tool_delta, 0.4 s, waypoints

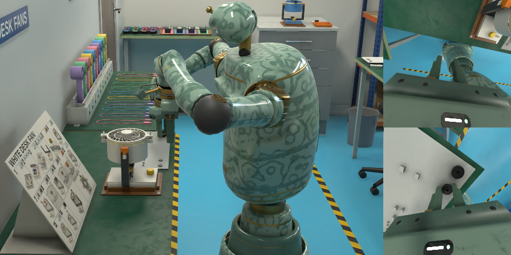R -109 792 2154, 0 100 0, 71 0 70, 24. L -54 565 1513, 1 100 1, 1 -1 100, 26. Base. Camera 807, 0 33 94, 100 -1 0

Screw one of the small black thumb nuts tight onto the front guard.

R499500491500500500476 L500500500 B500500500
